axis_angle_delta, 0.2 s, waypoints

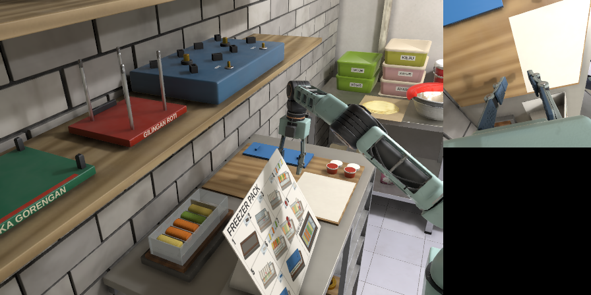R 576 -300 103, 3 13 -99, -100 -1 -3, 56. Base. Camera 169 881 825, 45 -77 -46, -87 -48 -5

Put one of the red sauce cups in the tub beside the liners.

position: -2.9 -4.7 -0.3; rotation: 0.52 -0.03 -0.85 13.5
base: 0.0 0.0 0.0
